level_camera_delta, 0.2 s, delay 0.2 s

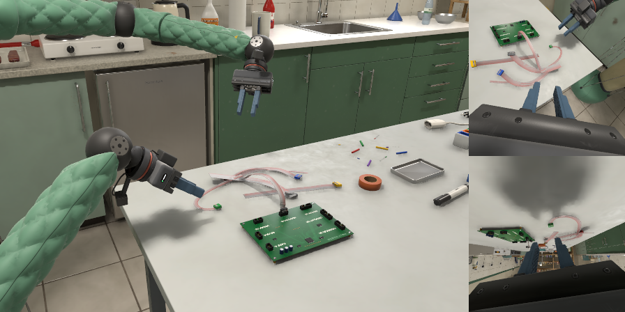R -85 462 789, 73 60 33, -52 16 84, 32. L 38 388 1096, -19 66 -72, -97 0 25, 28. Camera 536, 0 43 90, 100 -1 0

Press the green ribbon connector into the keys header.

R501507514499501502500 L496501516493504502500
